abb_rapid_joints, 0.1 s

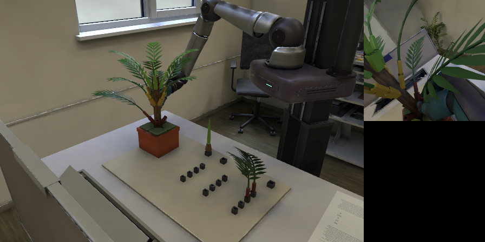R joints 62 80 10 76 69 71 -77, 487 -230 185, 17 91 -37, 98 -18 1, 1, tips 15 35 124, 16 57 125, 7 45 62, -10 43 56, -22 42 51. Torso joints 825. Base. Camera 666 879 673, -22 -86 -45, -97 25 -1
MoveAbsJ [62.1,79.7,9.7,76.3,68.7,70.7,-76.7], vmax, fine, tool0;
g_MoveTo 1.0;
Set_thumb [14.9,35.1,124.1];
Set_index [15.9,56.9,125.5];
Set_middle [6.5,45.2,62.2];
Set_ring [-10.3,42.9,55.7];
Set_little [-21.9,41.5,50.7];
Set_torso [825.0];
Set_base [0.0,0.0,0.0];

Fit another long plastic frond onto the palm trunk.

MoveAbsJ [61.9,80.3,9.9,76.4,69.0,70.2,-77.3], vmax, fine, tool0;
g_MoveTo 0.0;
Set_thumb [16.4,46.2,120.9];
Set_index [18.2,45.3,120.9];
Set_middle [6.5,44.7,62.9];
Set_ring [-10.7,42.4,56.1];
Set_little [-21.5,41.5,50.7];
Set_base [-0.1,0.1,0.0];
